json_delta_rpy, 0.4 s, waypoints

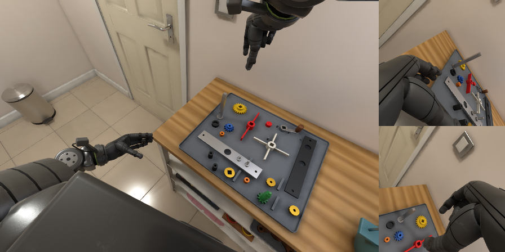R 488 54 376, 0 -1 -100, 94 34 0, 27, tips 13 11 105, 13 65 105, 5 37 62, -8 34 56, -18 33 50. L 299 266 126, 29 -96 -3, -89 -29 36, 81, tips 13 10 103, 18 -89 104, 3 -90 105, -11 -90 102, -24 -88 86. Base. Camera 119 31 589, 54 24 -81, 41 -91 0

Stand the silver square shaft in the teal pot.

{"right": {"position": {"x": 36.5, "y": 16.4, "z": -20.0}, "rotation": {"roll": 0.3, "pitch": -0.1, "yaw": 19.9}, "grip": 0.30, "thumb": {"thumb_x": -0.5, "thumb_y": 2.5, "thumb_z": -0.2}, "index": {"index_x": 0.1, "index_y": -2.5, "index_z": 0.3}, "middle": {"middle_x": 0.2, "middle_y": -0.2, "middle_z": 0.7}, "ring": {"ring_x": -0.2, "ring_y": -0.1, "ring_z": 0.8}, "little": {"little_x": 0.3, "little_y": 0.0, "little_z": -0.2}}, "left": {"position": {"x": -0.2, "y": 0.1, "z": 0.0}}, "base": {"forward": 0.0, "left": -0.1, "turn_left": 0.0}}
